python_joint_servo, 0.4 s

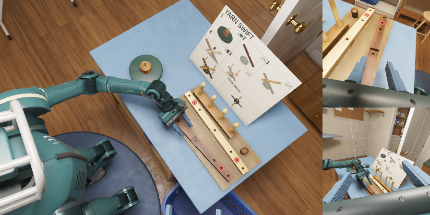R joints 2 68 44 122 -53 61 -43, 370 -290 430, 58 81 -10, 78 -51 37, 110. L joints 46 18 -46 88 -111 64 -30, 534 -42 82, 22 -75 -62, -96 -28 0, 43. Torso joints 308. Base. Camera 321 -223 1074, 16 29 -94, 87 -48 0
right.servo_j([0.027, 1.190, 0.775, 2.133, -0.919, 1.067, -0.748])
right.gripper.move(0.110)
left.servo_j([0.806, 0.307, -0.798, 1.540, -1.941, 1.112, -0.519])
left.gripper.move(0.043)
torso.move(0.308)
base.move(0.000, 0.000, 0.000)

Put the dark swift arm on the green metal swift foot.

left.servo_j([0.835, 0.219, -0.828, 1.337, -1.874, 1.089, -0.703])
left.gripper.move(0.048)
